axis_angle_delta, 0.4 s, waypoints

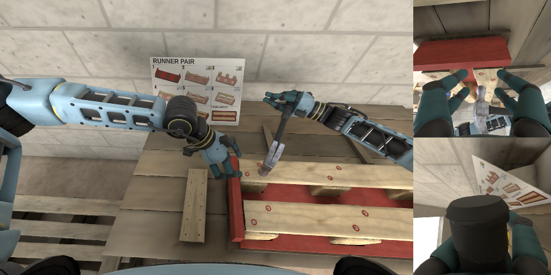R 596 -239 192, 51 86 4, 3 3 -100, 0, tips 18 26 121, 19 35 137, -19 10 140, -19 -11 140. L 347 -77 129, -4 -58 -81, 99 -11 4, 47, tips 19 32 131, 19 -31 131, -19 -31 131, -19 31 131. Base. Head 0 50. Camera 131 -2 517, 63 0 -77, 0 -100 0

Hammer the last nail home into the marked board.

right position: 0.0 -0.1 0.1; rotation: 0.18 0.98 0.01 2.4; thumb: 0.1 0.8 -0.9; index: 0.0 -1.4 0.0; middle: 0.0 -0.9 -0.3; ring: 0.0 0.0 0.0
left position: 1.5 -1.5 2.0; rotation: -0.14 -0.47 -0.87 19.0; gripper: 5.0; thumb: 0.0 0.1 0.0; index: 0.0 -0.2 0.0; middle: 0.0 -0.2 0.0; ring: 0.0 0.2 0.0
base: 0.0 0.0 0.0
head: -0.1 0.0
